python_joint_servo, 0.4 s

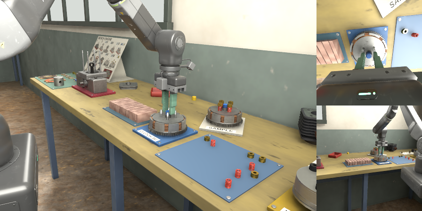R joints -25 52 79 0 50 10, 586 171 79, 0 0 -100, 25 -97 0, 25. Torso joints 472. Base. Camera 215 -562 360, 39 87 -31, 91 -41 2
arm.servo_j([-0.432, 0.901, 1.374, 0.002, 0.869, 0.177])
arm.gripper.move(0.025)
torso.move(0.472)
base.move(0.000, 0.000, 0.000)

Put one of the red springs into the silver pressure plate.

arm.servo_j([-0.336, 0.899, 1.334, 0.000, 0.912, 0.182])
